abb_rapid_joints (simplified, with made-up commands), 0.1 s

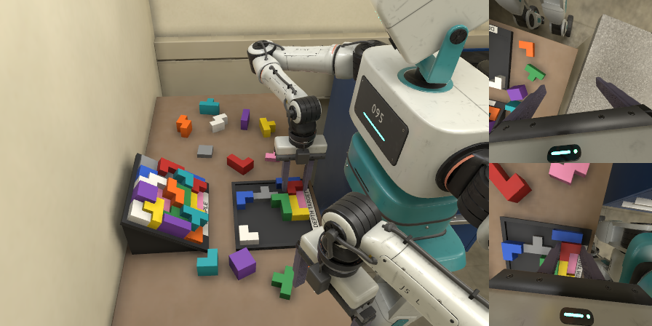R joints 77 40 -90 141 77 -92 17, 254 -127 36, 0 0 -100, -99 10 0, 46. L joints 96 72 -85 131 99 -97 80, 329 282 138, 0 0 -100, -34 94 0, 128. Torso joints 380. Base. Camera 526 560 778, -13 -73 -67, -99 17 1
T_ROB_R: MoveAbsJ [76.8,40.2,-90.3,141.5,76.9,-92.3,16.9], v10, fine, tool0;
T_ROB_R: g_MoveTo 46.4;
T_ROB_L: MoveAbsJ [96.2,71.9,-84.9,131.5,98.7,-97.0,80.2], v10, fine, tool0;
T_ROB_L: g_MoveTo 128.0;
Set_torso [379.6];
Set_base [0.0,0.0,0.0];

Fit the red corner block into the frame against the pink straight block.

T_ROB_R: MoveAbsJ [76.7,40.2,-90.4,141.4,76.7,-92.2,16.5], v10, fine, tool0;
T_ROB_R: g_MoveTo 61.4;
Set_base [-0.1,0.0,0.0];
